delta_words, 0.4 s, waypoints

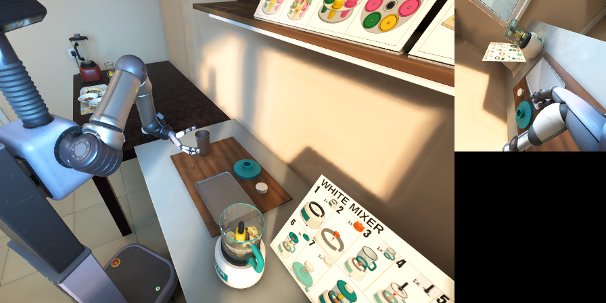R -134 548 773, 97 -4 23, 20 60 -77, 81, tips 13 -11 103, 18 90 104, 4 90 105, -11 90 102. Base. Camera 726, 0 62 78, 100 1 0

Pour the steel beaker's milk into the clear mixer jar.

R left 44 down 38 away 49 tipnear 32 ccw 16t500501500i500500500m500500500 B500500500
